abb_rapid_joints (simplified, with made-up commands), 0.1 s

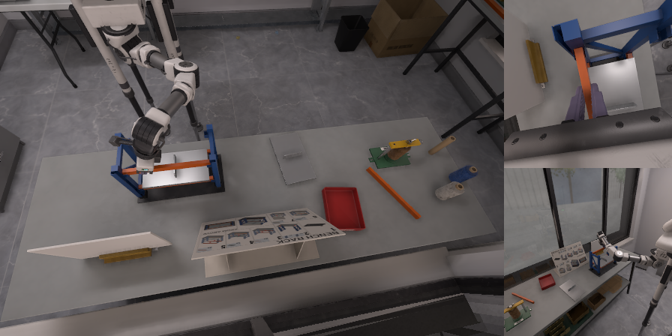R joints -47 97 72 70 69 100 63, 830 50 246, -1 -38 -93, -100 4 0, 12. Torso joints 689. Base. Camera 1233 310 981, -42 13 -90, 20 98 5
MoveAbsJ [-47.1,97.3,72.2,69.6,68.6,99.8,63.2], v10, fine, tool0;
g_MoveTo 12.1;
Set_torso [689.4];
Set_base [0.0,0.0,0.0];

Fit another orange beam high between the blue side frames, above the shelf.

MoveAbsJ [-47.3,96.9,72.6,70.0,68.9,99.4,62.9], v40, fine, tool0;
g_MoveTo 0.0;
Set_base [-0.1,-0.2,0.0];
